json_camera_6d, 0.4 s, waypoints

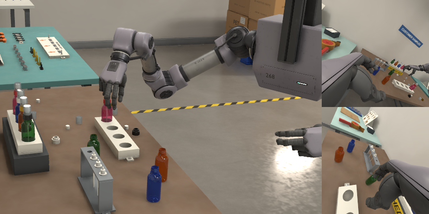R -151 -17 1735, -5 94 35, -31 32 -90, 57, tips 14 11 124, 24 83 125, 5 83 125, -11 40 66, -27 37 59. L 352 75 1396, -57 3 82, 80 -17 57, 62, tips 15 -9 125, 24 -85 125, 5 -86 125, -11 -40 66, -27 -37 60. Base. Camera 787, 5 -94 -35
{"right": {"position": [-0.151, -0.017, 1.735], "rotation": [0.951, 0.155, -0.269, -0.305, 0.316, -0.898], "gripper": 0.057, "thumb": [0.014, 0.011, 0.124], "index": [0.024, 0.083, 0.125], "middle": [0.005, 0.083, 0.125], "ring": [-0.011, 0.040, 0.066], "little": [-0.027, 0.037, 0.059]}, "left": {"position": [0.352, 0.075, 1.396], "rotation": [-0.153, -0.985, -0.074, 0.804, -0.168, 0.571], "gripper": 0.062, "thumb": [0.015, -0.009, 0.125], "index": [0.024, -0.085, 0.125], "middle": [0.005, -0.086, 0.125], "ring": [-0.011, -0.040, 0.066], "little": [-0.027, -0.037, 0.060]}, "base": [0.000, 0.000, 0.000]}

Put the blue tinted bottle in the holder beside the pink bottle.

{"right": {"position": [-0.151, -0.017, 1.735], "rotation": [0.950, 0.156, -0.269, -0.306, 0.316, -0.898], "gripper": 0.057, "thumb": [0.015, 0.011, 0.124], "index": [0.024, 0.082, 0.125], "middle": [0.005, 0.083, 0.125], "ring": [-0.011, 0.040, 0.066], "little": [-0.027, 0.038, 0.059]}, "left": {"position": [0.352, 0.075, 1.396], "rotation": [-0.153, -0.985, -0.075, 0.805, -0.168, 0.569], "gripper": 0.062, "thumb": [0.015, -0.009, 0.125], "index": [0.024, -0.085, 0.125], "middle": [0.005, -0.085, 0.125], "ring": [-0.011, -0.040, 0.066], "little": [-0.027, -0.037, 0.059]}, "base": [0.037, 0.077, 0.146]}
